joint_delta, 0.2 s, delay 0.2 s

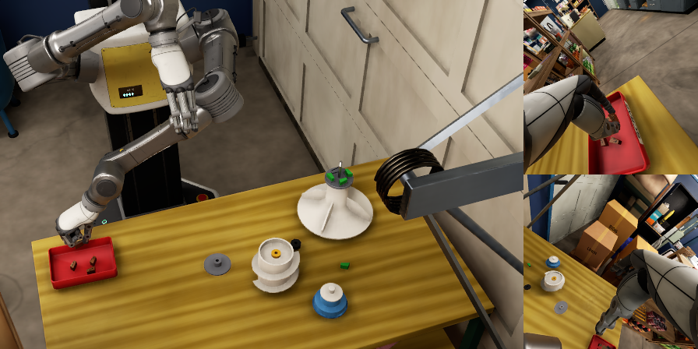R joints 118 38 -58 67 -101 103 -127, 614 8 528, 0 0 -100, 100 0 0, 104, tips 9 -10 133, 25 112 135, 7 113 135, -11 113 131. L joints 104 10 -101 92 85 -24 23, 510 -287 68, 0 0 -100, -6 100 0, 9, tips 15 -31 134, 17 -64 136, 7 -49 68, -11 -46 60. Torso joints 628. Base. Camera 1824 -238 1544, -67 24 -70, 33 95 1

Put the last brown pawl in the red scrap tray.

R497501500505500498503500 L491482509466573501396491t501489497i502512496m500500500r500500500 T502 B500500500
